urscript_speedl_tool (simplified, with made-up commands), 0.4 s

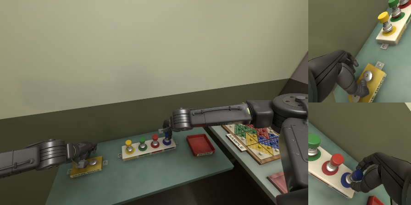R 68 475 410, 0 100 -2, -22 2 97, 33, tips 13 17 105, 20 63 106, 5 62 106, -8 35 54, -18 33 49. L -275 502 301, 0 100 0, -14 0 -99, 24, tips 13 -14 91, 13 -65 92, 5 -37 63, -8 -34 56, -18 -32 50. Base. Camera 1319, 0 56 83, 100 0 0

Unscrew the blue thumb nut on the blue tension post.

right: speedl(in_tool([0.008, -0.003, 0.006, 0.04, 0.03, 1.51]), a=5)
right: rq_move(167)
right: set_thumb([-0.002, 0.007, 0.000])
right: set_index([0.000, -0.012, 0.000])
right: set_middle([0.000, -0.010, 0.000])
right: set_ring([0.000, -0.003, 0.003])
right: set_little([0.001, 0.001, 0.003])
left: speedl(in_tool([0.000, 0.000, 0.000, 0.00, 0.00, 0.00]), a=5)
left: rq_move(182)
left: set_thumb([0.000, 0.000, 0.000])
left: set_index([0.000, 0.000, 0.000])
left: set_middle([0.000, 0.000, 0.000])
left: set_ring([0.000, 0.000, 0.000])
left: set_little([0.000, 0.000, 0.000])
set_base([0.000, 0.000, 0.000])
